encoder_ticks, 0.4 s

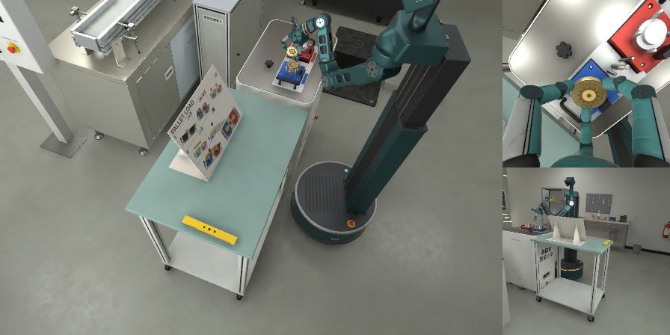R joints 58 36 112 35 -103 143, 402 -388 1010, 18 -20 -96, -98 3 -19, 53, tips 0 -30 151, 32 19 152, -33 19 152. Torso joints 636. Base. Camera 555 1093 2128, 0 -55 -83, -100 -7 5
2710,2459,3319,2450,877,3673,53,0,-30,151,32,19,152,-33,19,152,636,0,0,2048

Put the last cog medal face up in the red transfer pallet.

2804,2602,3053,2445,911,3616,38,0,-16,146,8,8,143,-8,7,143,636,0,0,2048
